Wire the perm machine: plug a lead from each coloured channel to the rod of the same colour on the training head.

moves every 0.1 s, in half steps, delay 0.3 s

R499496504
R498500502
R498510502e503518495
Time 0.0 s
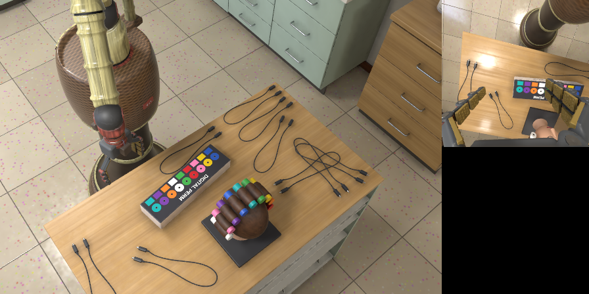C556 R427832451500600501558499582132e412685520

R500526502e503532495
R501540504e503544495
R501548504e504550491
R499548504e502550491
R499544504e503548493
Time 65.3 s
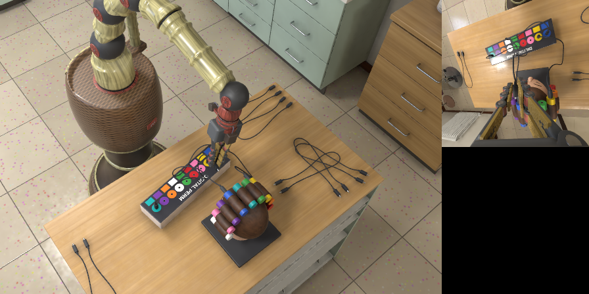C556 R505820450480597484582525552012e446721532

R495506493
R496496501
hold
hold
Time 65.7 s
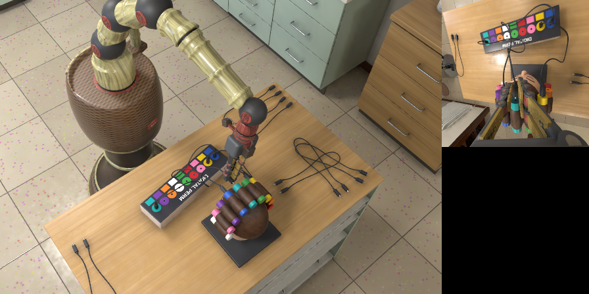C556 R514830444479596482575528560012e454729526

hold
hold
R494496499
hold
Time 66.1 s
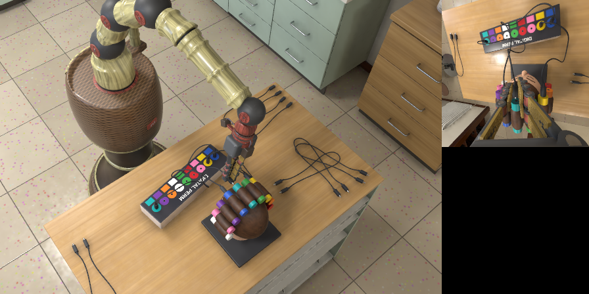C556 R513830444479596481575528560012e454730526

hold
hold
R500496502502496502500
R501496504505494503500
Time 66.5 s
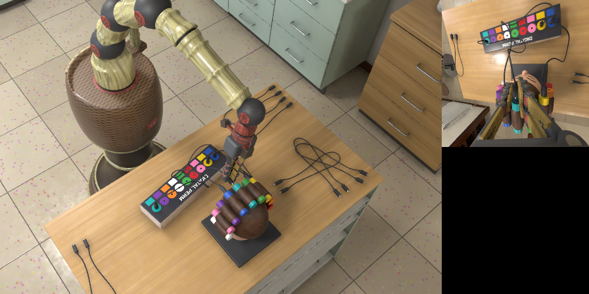C556 R513830444479596481575528560012e454729525

R502496502
R502498498
R503498495
R505498493
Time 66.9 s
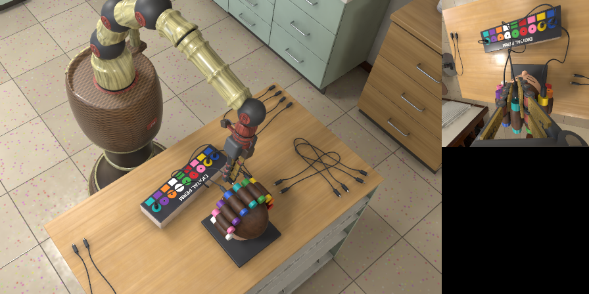C556 R513830444479596482573528562012e455730525

R508496490
R508496488
R510496488
R509496486
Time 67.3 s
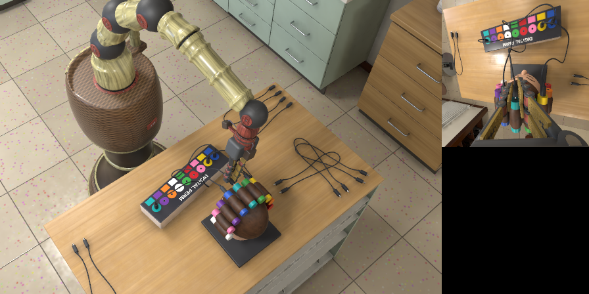C556 R514830443478596483573528562012e456731524

R509498486
hold
R502496498
R498496502
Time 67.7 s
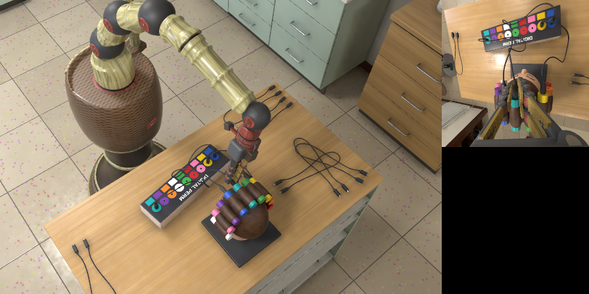C556 R515830442477596484573528562012e458734522

R496496503
hold
hold
R498496500
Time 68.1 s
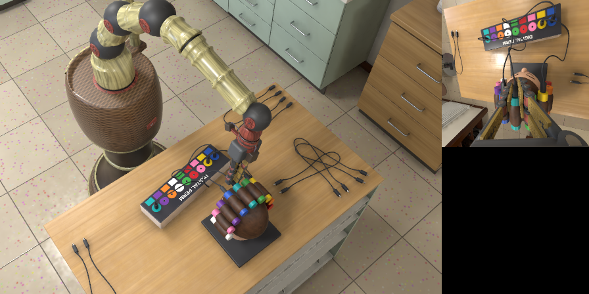C556 R516830441478596483573528562012e458734522

R498496500500500498510
R500496500500500500509
hold
hold
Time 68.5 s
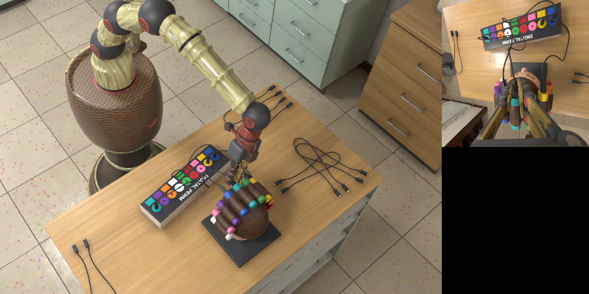C556 R516830441478596483573528562012e457733522

hold
hold
R493490504500502498500
R484462513497506496500
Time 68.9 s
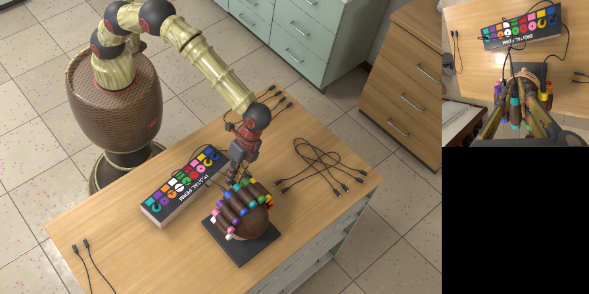C556 R516830441478596483573528562016e457733522

R467430521497516495500
R434416509491536487500
R400424487488558482500
R382436468487574478500
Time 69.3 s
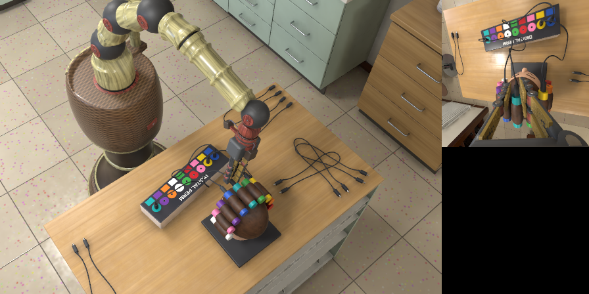C556 R515826442479596483575527560021e456731524

R382446460489582476500
R388452459487588474500
R391458463487592474500
R391464466487592474500
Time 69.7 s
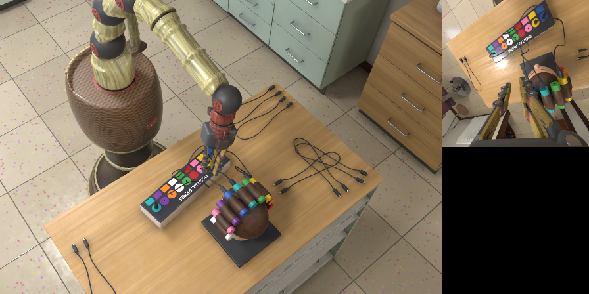C556 R498813441484597482593521529021e441720530

R389474467489594476500
R389488465491596475500
R391502465493596475500
R393516466493596477500
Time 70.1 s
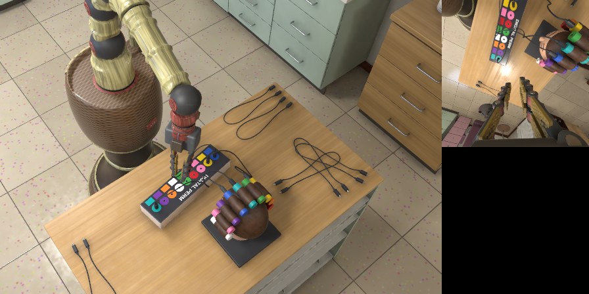C556 R473805432491598481591500458021e427714533

R396526468496596478500
R396538468498596480500
R398550469498596482503
R400562469501592484500
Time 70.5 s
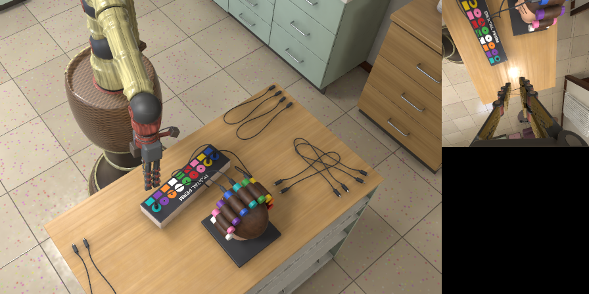C556 R451806424495598481543485411021e418712533

R402572470501590484500
R404582470503584485500
R407588472504576489500
R407594474507562493500
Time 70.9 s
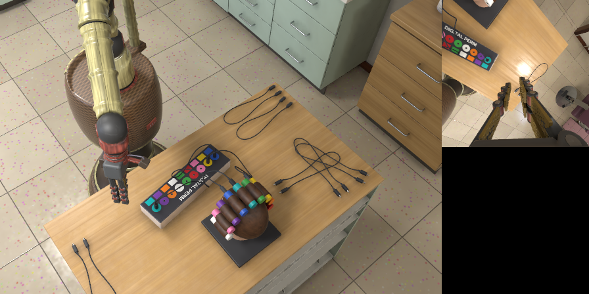C556 R430818417497599484476484404021e412715527

R407600472507548496500
R407604472508532498500
R409606473508520500500
R411606475509514502500
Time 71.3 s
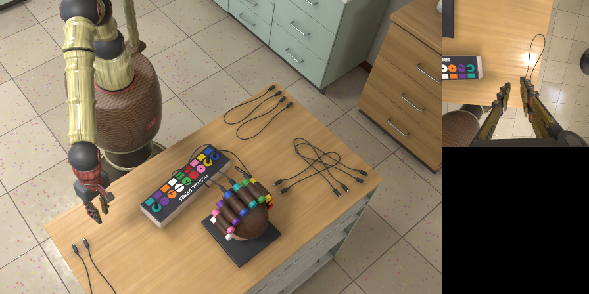C556 R411837411498600490432492427024e406722515

R416610476509514502500
R428616478509510502500
R442616483508508500500
R467596490506504501500
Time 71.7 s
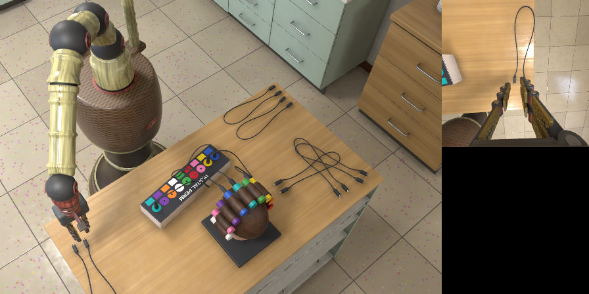C556 R392859405497600498421497439024e399735499

R487566498
R503530504
R503506505
hold
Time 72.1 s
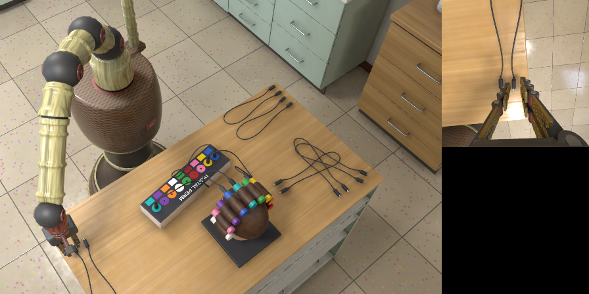C556 R382880402498600505418501443024e392752486

hold
hold
R501512506500506500500
R502526510500512500500
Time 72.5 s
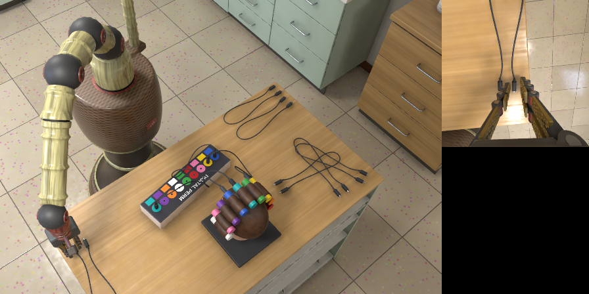C556 R383884402497600504418500443024e392754485

R500530512
R499522506500504500476
R499512504
R499506504
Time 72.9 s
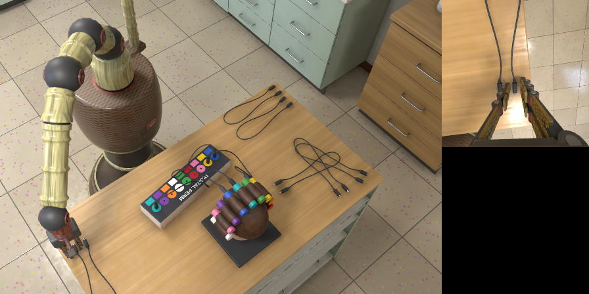C556 R383888403497600505415500447024e392755484

hold
hold
R500496502
hold
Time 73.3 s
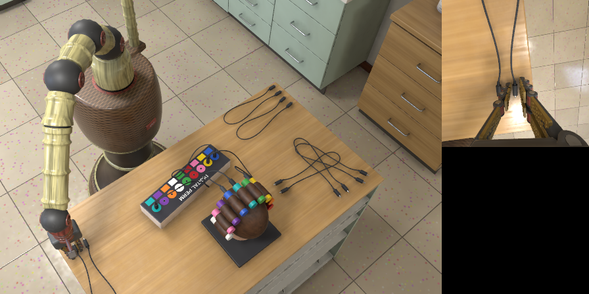C556 R383891403497600505415500448019e392757483

hold
hold
hold
hold
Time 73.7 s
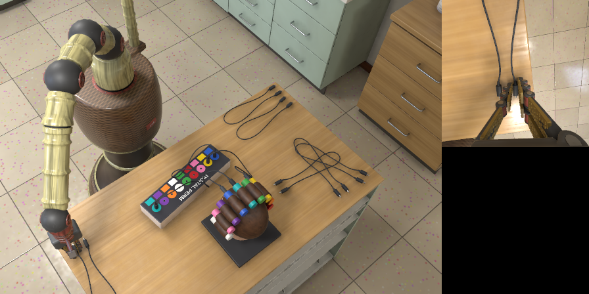C556 R383891403497600505415500448012e392757483

hold
R499496506
hold
hold
R500494502
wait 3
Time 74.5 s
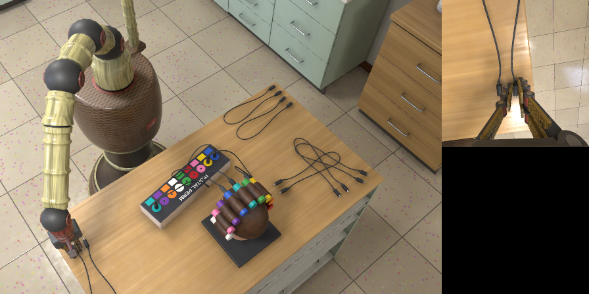C556 R383891403497600505415500448012e392757483

hold
R501468506499500496500
R502436512500498490500
R514408540501492475500
R528406578504488456500
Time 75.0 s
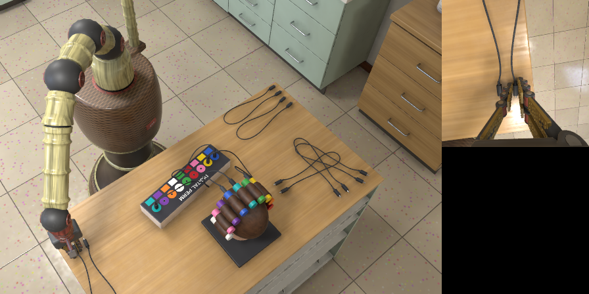C556 R383891403497600505415500448012e392757483

R539414602502486438500
R542426610500486427500
R548440609490490418500
R555448603479496414500
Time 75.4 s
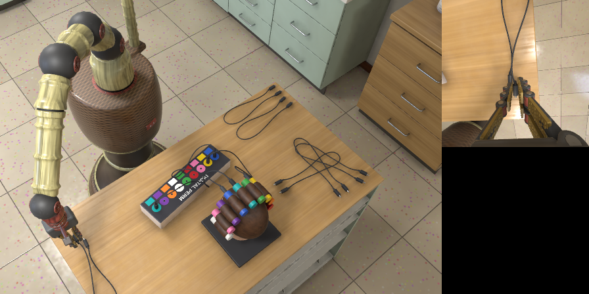C556 R385879408508600505417509445012e389745492

R564454597469506414500
R573460592461512418500
R585470581453520426500
R595480569449528437500
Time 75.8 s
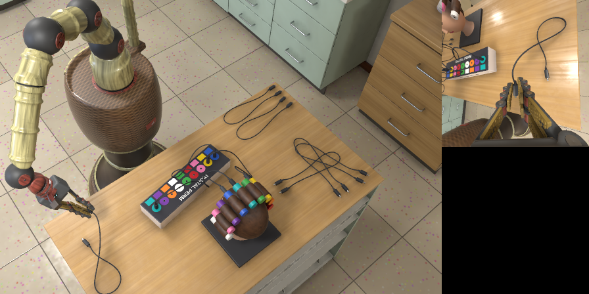C556 R396864432560580500439546436012e378736505

R605494555446532454500
R611504545445532470500e533550483
R617516534445528489500
R619524525444524503500
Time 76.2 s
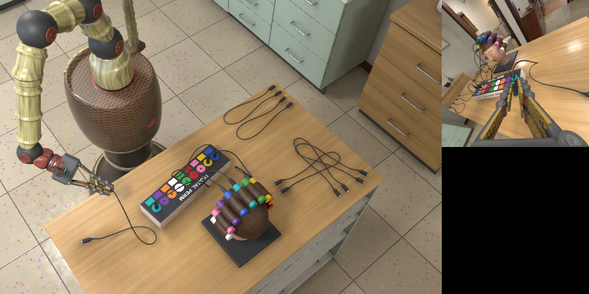C556 R413857447588537471455551427012e372739512

R616540508446516515500
R604552490449512520500
R577550479466506515500
R551540478483504507500
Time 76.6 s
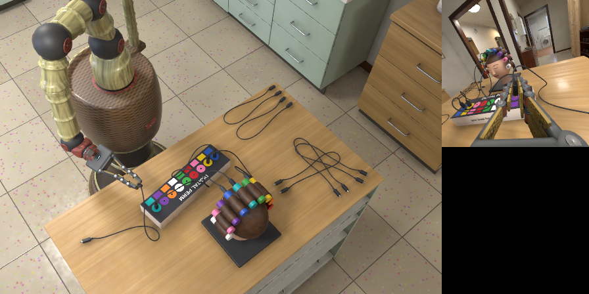C556 R436860454583511445445526421012e383750509

R522520487
hold
R501496504500500502500
hold
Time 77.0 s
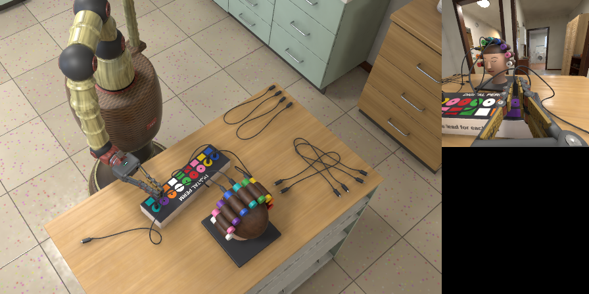C556 R453870449579505439439501421012e398763501

hold
R500498502
R501502504
R499510506498500500500
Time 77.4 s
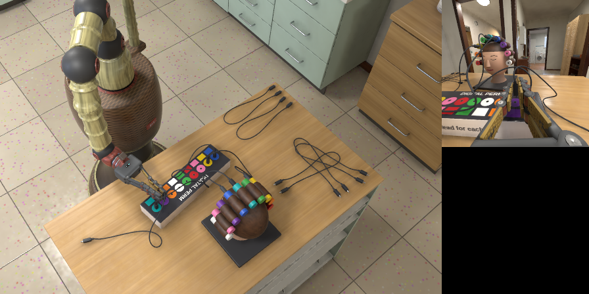C556 R454871449579505439439500421012e399763501

R500516508496500501500
R501516506
R501512504
R500510502
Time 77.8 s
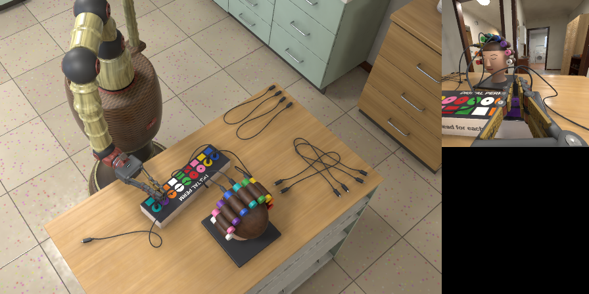C556 R454872449579505439439499421012e400764501

R501514504
R501514504
R501514504
R499514504
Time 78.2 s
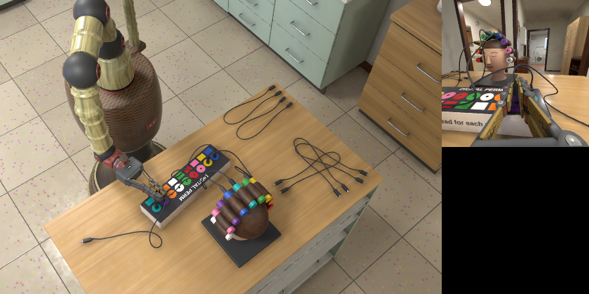C556 R454875449579504439439498421012e400768499

R499512504
R501506504
R501500504
hold
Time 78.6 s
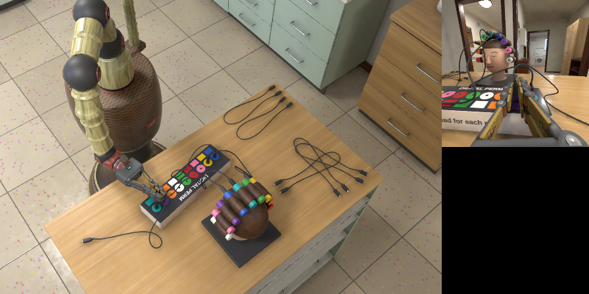C556 R454876449579502439439498421012e400770498

hold
R501502504
R501506504
R501504504
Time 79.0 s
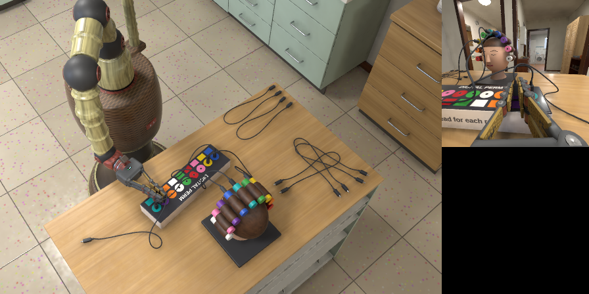C556 R454876449579504439439498421012e400769498

R501500504502500502510
R501500504502500502509
hold
hold
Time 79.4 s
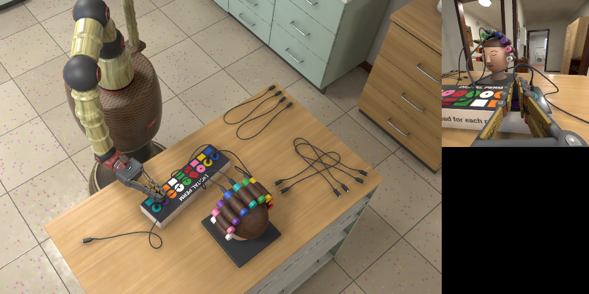C556 R454877450579503439439498421012e400770498

hold
hold
R493492505
R467480519502498500500
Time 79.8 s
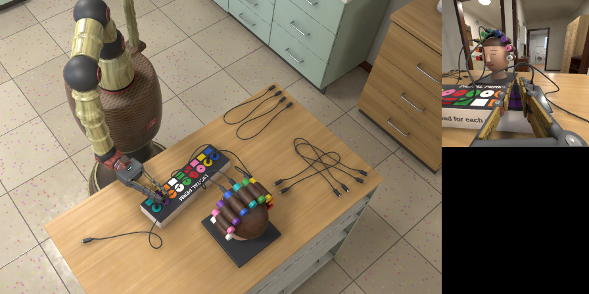C556 R454877450579504439439498421021e400770498

R437464533506496499500
R408450528512490500500
R393444515517482503500
R389444497517470513500
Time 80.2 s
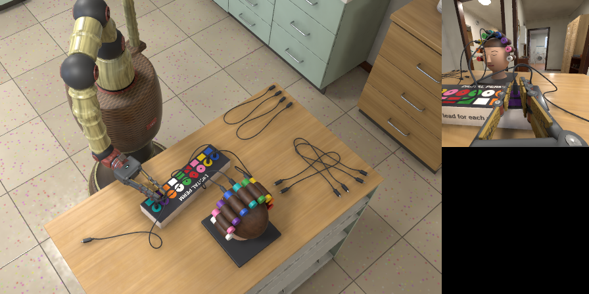C556 R452876451579505439439499421021e397768499

R391450487516460527500
R395458476513452546500
R399466465510448561500
R406478449507446576503
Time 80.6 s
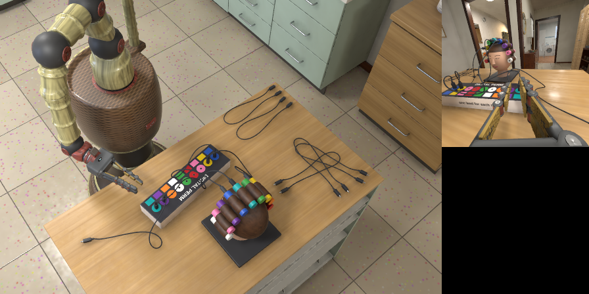C556 R430865454587515452451506413021e379754507

R416492435505448585500
R429506418502452591500
R441518408498456592500
R451528398491462589500
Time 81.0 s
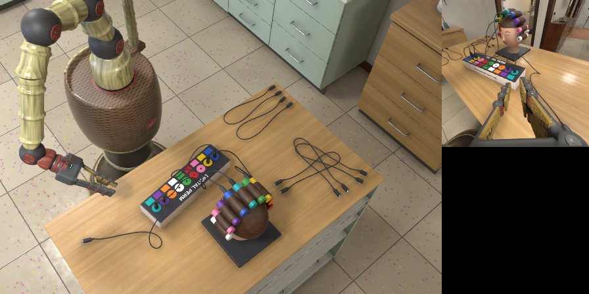C556 R412860448585549482480499402021e375738513

R457538394488468584500
R463560403486474574500
R470580420488478564500
R482580453492486542500
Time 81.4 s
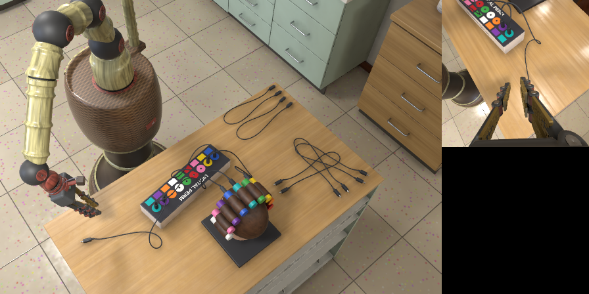C556 R398865427537593503516497401024e386734507

R494562481494492522500
R500534500
R501510506
hold
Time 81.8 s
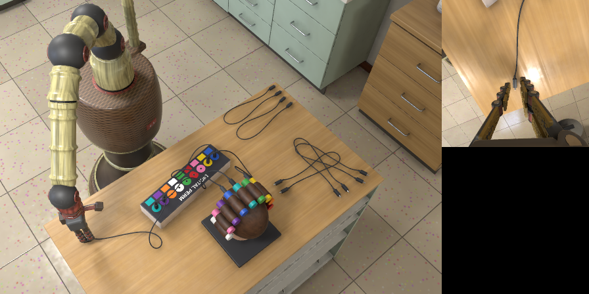C556 R393881413501600501529501404024e396743495

hold
hold
hold
R501516506500502502500
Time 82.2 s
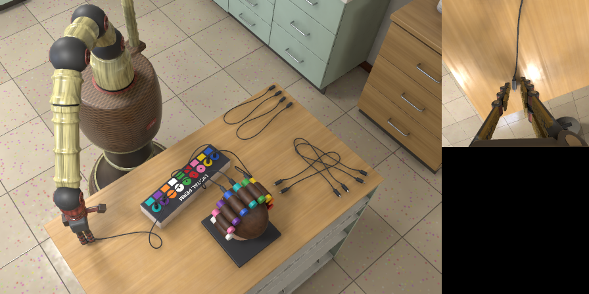C556 R393884414499600500530500405024e397745494

R502532508
R502538508500502500500
R498524502498502498476
R498512502
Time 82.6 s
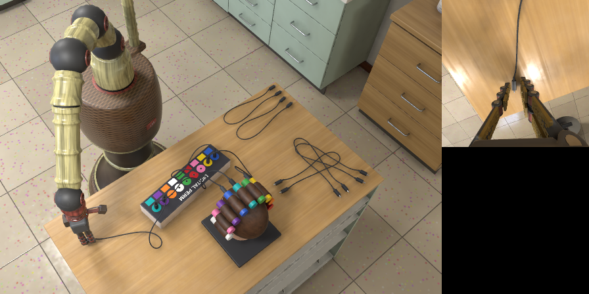C556 R393885414499600500530500405024e397746493

R499504504
hold
hold
hold
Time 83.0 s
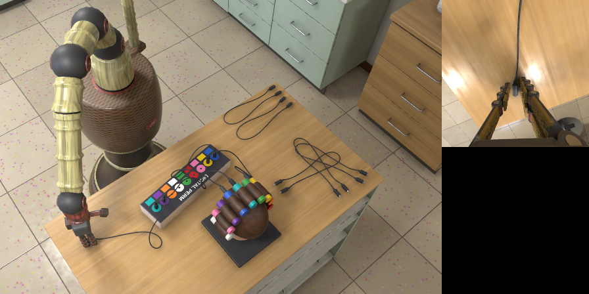C556 R393891414499600500529500404024e397750491

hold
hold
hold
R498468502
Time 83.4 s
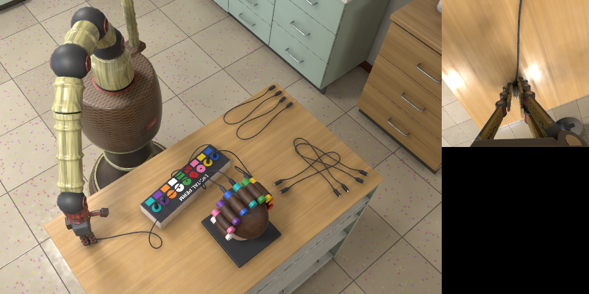C556 R393892414499600499529500404012e397750491

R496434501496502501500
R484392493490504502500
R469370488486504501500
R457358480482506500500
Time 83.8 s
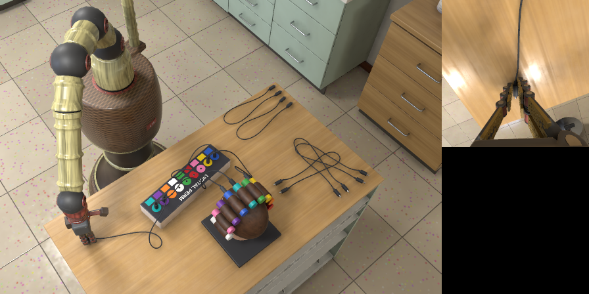C556 R393889414499600499529500404012e397749492

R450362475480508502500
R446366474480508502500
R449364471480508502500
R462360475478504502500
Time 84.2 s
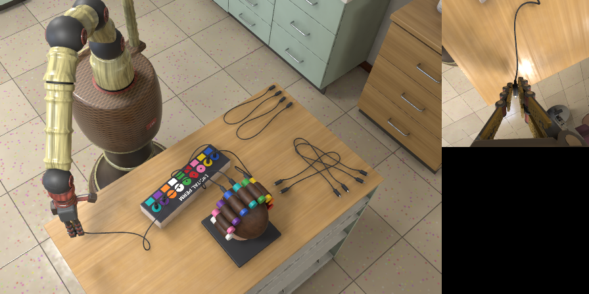C556 R387863411498599488525489404013e395735503

R483358477478498504500
R519362482482488504500
R557374487486474501500
R593394494492462500500
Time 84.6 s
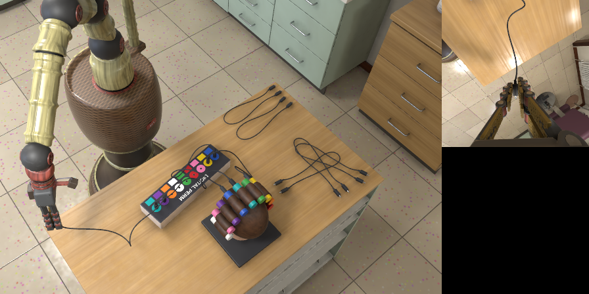C556 R378836405496596473522475406012e393724516

R615416502496452499500
R628436507500444498500
R635450512502438498500
R638462516503434495500
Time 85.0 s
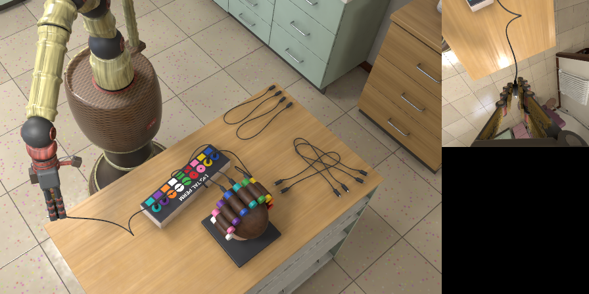C556 R391813402501594465540467414012e396716526

R638472517503432495500
R639480521503430493500
R640486525502428491500
R639498532504426487500
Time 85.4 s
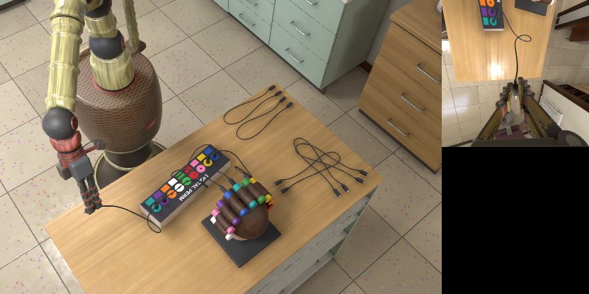C556 R418803404516594469572467439012e402714528

R636510536503426485500
R629528544505426485500
R624544551507430482500
R612564559510434480500
